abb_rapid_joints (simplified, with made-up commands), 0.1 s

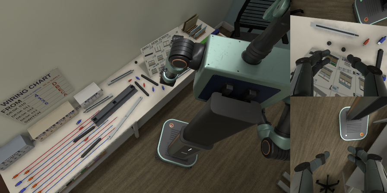R joints -49 9 120 9 -74 -85, 130 -256 135, -5 4 -100, 2 100 4, 45, tips 0 -31 145, 12 30 146, -12 30 146. L joints 8 6 88 12 -88 -26, 490 251 188, 13 -11 -99, -89 42 -16, 42, tips 0 30 145, 12 -29 146, -12 -29 146. Torso joints 930. Base. Camera -419 256 1271, 42 12 -90, 28 -96 0
T_ROB_R: MoveAbsJ [-48.6,8.7,120.4,8.8,-74.2,-85.1], v10, fine, tool0;
T_ROB_R: g_MoveTo 44.6;
T_ROB_R: Set_thumb [0.0,-31.4,145.3];
T_ROB_R: Set_index [11.5,30.3,146.3];
T_ROB_R: Set_middle [-11.5,30.3,146.3];
T_ROB_L: MoveAbsJ [7.5,6.1,88.2,12.3,-88.3,-25.6], v10, fine, tool0;
T_ROB_L: g_MoveTo 41.9;
T_ROB_L: Set_thumb [0.0,30.1,145.3];
T_ROB_L: Set_index [11.5,-28.9,146.1];
T_ROB_L: Set_middle [-11.5,-28.9,146.1];
Set_torso [930.2];
Set_base [0.0,0.0,0.0];

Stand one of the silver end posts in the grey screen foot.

T_ROB_R: g_MoveTo 44.9;
T_ROB_R: Set_thumb [0.0,-31.7,145.3];
T_ROB_R: Set_index [11.5,30.6,146.3];
T_ROB_R: Set_middle [-11.5,30.6,146.3];
T_ROB_L: MoveAbsJ [6.8,5.2,87.0,12.0,-85.7,-36.0], v80, fine, tool0;
T_ROB_L: g_MoveTo 42.2;
T_ROB_L: Set_thumb [0.0,30.4,145.3];
T_ROB_L: Set_index [11.5,-29.3,146.2];
T_ROB_L: Set_middle [-11.5,-29.3,146.2];
